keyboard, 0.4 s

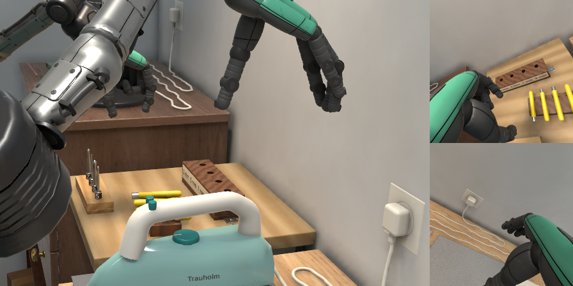R 73 170 707, 0 100 0, 98 0 22, 96, tips 15 -12 123, 21 106 124, 4 106 125, -13 107 122, -28 104 102. L -144 308 1159, 3 100 -2, -82 2 -58, 34, tips 15 -13 124, 16 -80 125, 6 -44 74, -10 -40 66, -22 -39 60. Base. Camera 1311, 1 30 95, 100 -4 0

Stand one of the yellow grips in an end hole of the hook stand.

L> d2 f34 w1 q16 l1 x21 thumb 0 -10 0 index 0 7 0
